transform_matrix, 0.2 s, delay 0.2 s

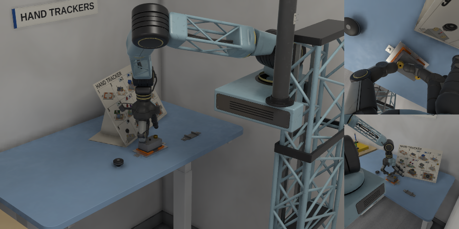R 554 181 909, 0 0 -100, 55 -84 0, 11, tips 0 -21 159, 30 124 157, 0 13 161, -30 122 160. Base. Camera -758 1565 1791, 60 -71 -38, -77 -64 0
matrix: 0.837 0.547 0.001 0.554 0.547 -0.837 0.001 0.181 0.001 0.000 -1.000 0.909; gripper: 0.011; thumb: 0.000 -0.021 0.159; index: 0.030 0.124 0.157; middle: 0.000 0.013 0.161; ring: -0.030 0.122 0.160
base: 0.000 0.000 0.000

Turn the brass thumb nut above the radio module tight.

matrix: 0.997 -0.076 0.001 0.553 -0.076 -0.997 0.001 0.181 0.001 -0.001 -1.000 0.907; gripper: 0.000; thumb: 0.000 -0.003 0.149; index: 0.030 0.113 0.166; middle: 0.000 -0.008 0.146; ring: -0.030 0.111 0.168
